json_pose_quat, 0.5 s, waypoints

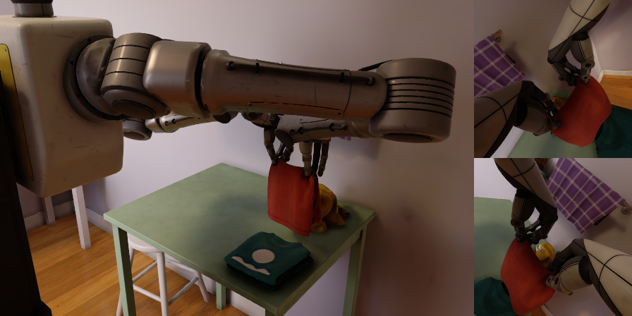R 576 -268 249, 0 0 -100, 95 31 0, 1, tips 18 48 134, 26 65 135, 7 66 135, -11 60 132. L 588 -154 249, 0 0 -100, -85 52 0, 3, tips 18 -49 134, 26 -68 135, 6 -67 136, -11 -61 131. Base. Camera -283 -734 662, 72 59 -36, 64 -77 0
{"right": {"position": [0.576, -0.268, 0.249], "rotation": [0.001, 0.586, 0.810, -0.001], "gripper": 0.001, "thumb": [0.018, 0.048, 0.134], "index": [0.026, 0.065, 0.135], "middle": [0.007, 0.066, 0.135], "ring": [-0.011, 0.060, 0.132]}, "left": {"position": [0.588, -0.154, 0.249], "rotation": [0.001, -0.488, 0.873, 0.002], "gripper": 0.003, "thumb": [0.018, -0.049, 0.134], "index": [0.026, -0.068, 0.135], "middle": [0.006, -0.067, 0.136], "ring": [-0.011, -0.061, 0.131]}, "base": [0.000, 0.000, 0.000]}

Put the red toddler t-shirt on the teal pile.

{"right": {"position": [0.586, -0.283, 0.249], "rotation": [0.001, 0.535, 0.845, 0.003], "gripper": 0.000, "thumb": [0.021, 0.075, 0.120], "index": [0.023, 0.049, 0.129], "middle": [0.007, 0.057, 0.132], "ring": [-0.011, 0.061, 0.132]}, "left": {"position": [0.585, -0.168, 0.249], "rotation": [0.002, -0.540, 0.842, 0.001], "gripper": 0.000, "thumb": [0.021, -0.077, 0.119], "index": [0.023, -0.053, 0.130], "middle": [0.006, -0.057, 0.132]}}
